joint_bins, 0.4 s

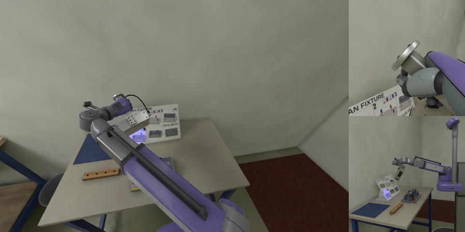R joints -40 106 109 106 87 -74, 665 239 441, 71 -20 -68, 25 -83 50, 0, tips 36 65 101, 19 32 74, 6 28 73, -8 26 69, -20 28 63. Torso joints 709. Base. Head -16 39. Camera 39 149 840, 74 -22 -63, -28 -96 0

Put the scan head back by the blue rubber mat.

127 115 149 101 103 188 0 128 128 128 128 128 128 128 128 128 128 128 128 128 128 129 128 128 128 128 128 128
